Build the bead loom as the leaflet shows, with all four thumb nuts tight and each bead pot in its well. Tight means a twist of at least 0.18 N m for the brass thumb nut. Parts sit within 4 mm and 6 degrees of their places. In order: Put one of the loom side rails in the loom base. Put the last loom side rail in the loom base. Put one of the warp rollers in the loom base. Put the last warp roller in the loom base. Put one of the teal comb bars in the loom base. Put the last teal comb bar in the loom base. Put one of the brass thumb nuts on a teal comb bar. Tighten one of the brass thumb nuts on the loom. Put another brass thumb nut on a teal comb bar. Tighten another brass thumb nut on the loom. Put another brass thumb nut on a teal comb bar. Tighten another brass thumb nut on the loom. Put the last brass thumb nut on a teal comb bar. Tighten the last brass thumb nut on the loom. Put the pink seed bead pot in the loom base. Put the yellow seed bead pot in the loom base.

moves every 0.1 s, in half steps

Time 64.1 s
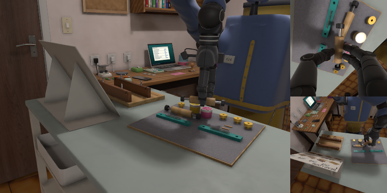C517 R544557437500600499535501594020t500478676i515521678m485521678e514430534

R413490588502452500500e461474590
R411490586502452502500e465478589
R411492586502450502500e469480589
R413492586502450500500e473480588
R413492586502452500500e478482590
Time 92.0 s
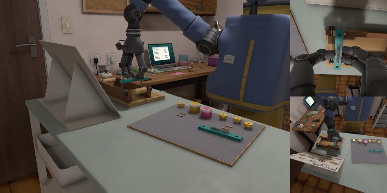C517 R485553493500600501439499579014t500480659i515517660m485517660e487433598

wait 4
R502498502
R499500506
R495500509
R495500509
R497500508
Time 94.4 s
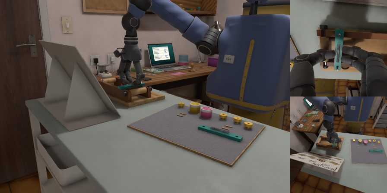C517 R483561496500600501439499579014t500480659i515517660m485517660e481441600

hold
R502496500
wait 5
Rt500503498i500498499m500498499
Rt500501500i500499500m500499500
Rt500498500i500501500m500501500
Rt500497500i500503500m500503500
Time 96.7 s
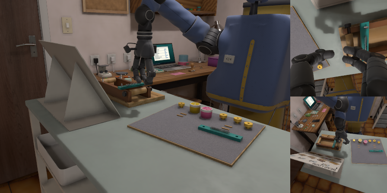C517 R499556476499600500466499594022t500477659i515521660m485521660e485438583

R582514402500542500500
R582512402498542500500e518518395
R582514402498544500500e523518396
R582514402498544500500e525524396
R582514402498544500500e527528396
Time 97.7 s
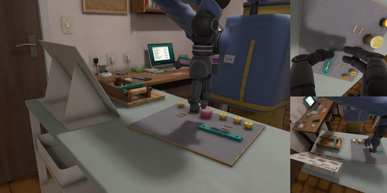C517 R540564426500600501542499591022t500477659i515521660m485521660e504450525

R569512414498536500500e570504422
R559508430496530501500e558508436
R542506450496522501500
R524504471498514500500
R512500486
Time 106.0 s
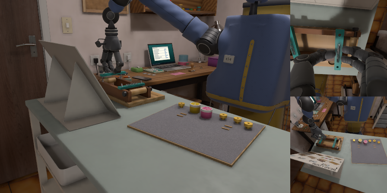C517 R458554528500600500439500579014t500481659i515518660m485518660e485440631

R495500509
R495502507
R497502506
R499504504
R502506502
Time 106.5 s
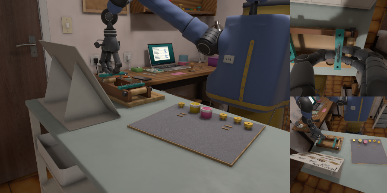C517 R457555530500600500439500579014t500481659i515518660m485518660e485441632

R502508500e487520506
R502508500e485524506
R502508500e486522504
R504508499e488520504
R504508499e488518504
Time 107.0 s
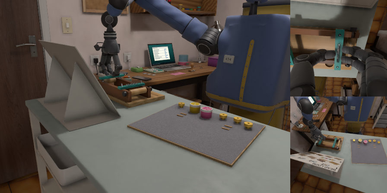C517 R457558530500600500439500579014t500481659i515518660m485518660e482445633

R502508500e488518504
R502508500e490514503
R504508499e494510501
R504508499
R504506497
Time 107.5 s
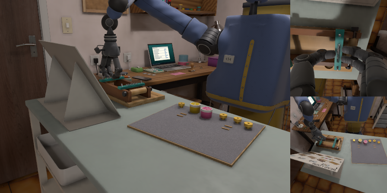C517 R457561530500600501439500579014t500481659i515518660m485518660e481447633

hold
R502496500
hold
hold
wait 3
Rt500503499i500498499m500498499
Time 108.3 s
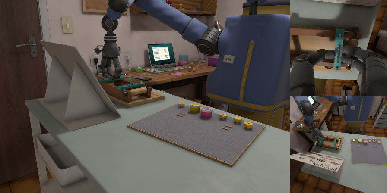C517 R457561530500600500439500579014t500481659i515518660m485518660e481448633

Rt500501500i500499500m500499500
Rt500499500i500501500m500501500
Rt500497500i500503500m500503500
Rt500496500i500504500m500504500
hold
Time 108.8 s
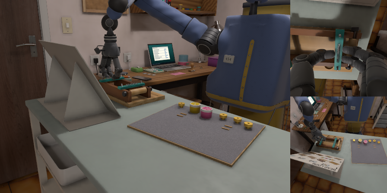C517 R457561530500600500439500579019t500478659i515520660m485520660e481447633

hold
hold
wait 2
R517464490500494500500
R535438475500490500500
R568450451500482502500
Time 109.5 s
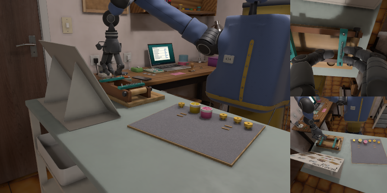C517 R459557528500600500437500577022t500477659i515522660m485522660e482444632

R594482429500474500500e507472443
R604498420500470500500e505474429
R606502419500470498500e502478425
R607502421500470498500e504482421
R606500419500470498500t500499500i500501500m500501500e507482418
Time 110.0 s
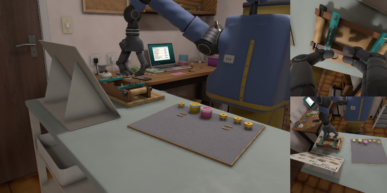C517 R486553507499600501418499558022t500477659i515522660m485522660e485436612

R608502419498470498500e509484414
R608508419498472498500e508488410
R605520422498472498500e508496404
R603534424500470498500e509506398
R601540424500472498500e510510394
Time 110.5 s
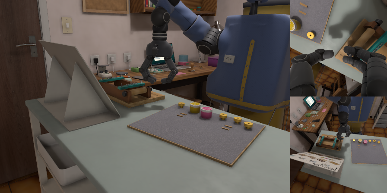C517 R514557486499600501406499533024t500476659i515523660m485523660e489431585

R599540424498474498500e512514395
R584532436498476498500e513514412
R566526451498480498500e509514432
R542516468498488498500e505512459
R526510482498494498500
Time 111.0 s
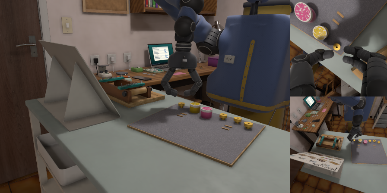C517 R534566471499600500401499515024t500476659i515523660m485523660e494433562

R513504492
hold
hold
hold
hold
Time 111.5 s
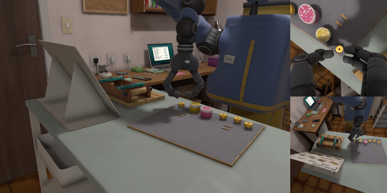C517 R535567470500600500401500514024t500476659i515523660m485523660e494434561

R502520500
R502538498
R502538498
R502522500
R502508502
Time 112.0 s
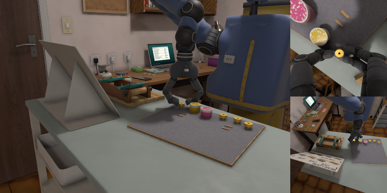C517 R535574469500600500401500514024t500476659i515523660m485523660e492438558

hold
hold
Rt500505500i500495500m500495500
Rt500506500
Ri500495500m500495500
Rt500504500i500495500m500495500
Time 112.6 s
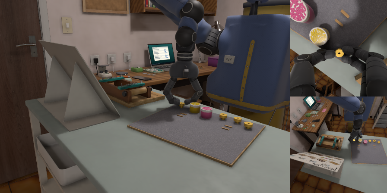C517 R535574470500600500401500514016t500480659i515519660m485519660e492438558

Rt500503500
Rt500500499i500498499m500498499
Rt500504496i500495497m500495497
Rt500507494i500493495m500492495
Ri500494496m500494496
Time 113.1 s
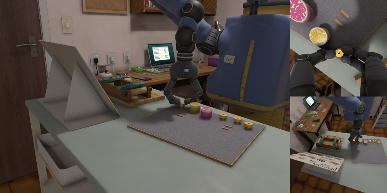C517 R535574470500600500401500514013t500481658i515517660m485517660e492438558

Rt500508497i500493497m500493497
Rt500507497
hold
hold
R502472500t500506497i500494497m500494497
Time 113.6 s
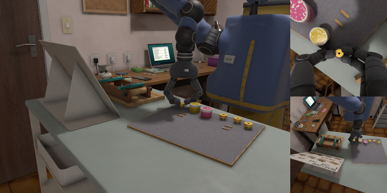C517 R535574470500600500401500514012t500481658i515516661m485517661e492438558

R498444502e513470524
R479426521500496500500t500505497
R456424546502492500500t500505498i500495497
R430440568502490500500
R415460578500488500500e484488609
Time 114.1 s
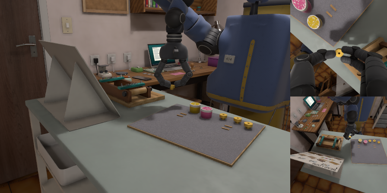C517 R523557481500600500400500508013t500481659i515516660m485516661e492430576

R410472582500486500500e484494611
R412472584502484502500m500495497e488498607
R414472582502486502500e491504600
R417476577502488502500e494506592
R434490563502490502500e495510569
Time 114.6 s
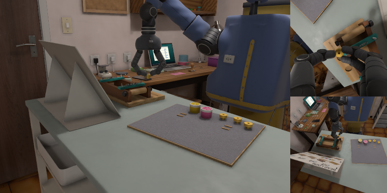C517 R499551502501600499400501495013t500481659i515516660m485516661e489430606

R453502544502492502500e494512543
R473506524
R487504512502498502500
R499502504
hold
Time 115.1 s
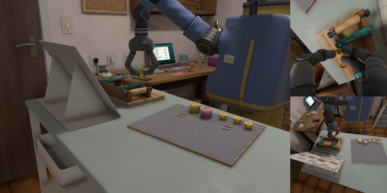C517 R494553508500600500400500492013t500481659i515516660m485516661e488432612

hold
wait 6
R504498497
R503498492
R502498488
R502500488
